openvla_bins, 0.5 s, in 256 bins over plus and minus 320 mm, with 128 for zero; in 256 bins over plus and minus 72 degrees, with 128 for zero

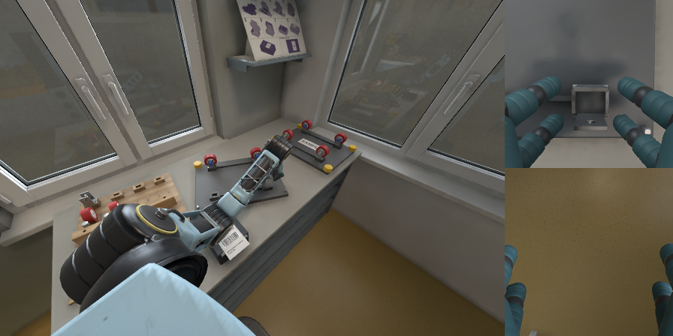R 328 675 277, 0 75 66, 57 -54 62, 112, tips 19 -66 131, 19 66 131, -19 66 131, -19 -66 131. L 66 37 735, -9 45 89, 97 -15 18, 44, tips 19 31 130, 19 -30 131, -19 -30 131, -19 30 130. Base. Head 44 41. Camera 1266, 0 -76 -65

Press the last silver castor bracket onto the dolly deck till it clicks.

128 128 128 128 128 128 255 128 128 128 128 128 128 128 128 128 128 128 128 93 106 130 140 121 127 104 128 128 128 128 128 128 128 128 128 128 128 128 128 128 128 128 128
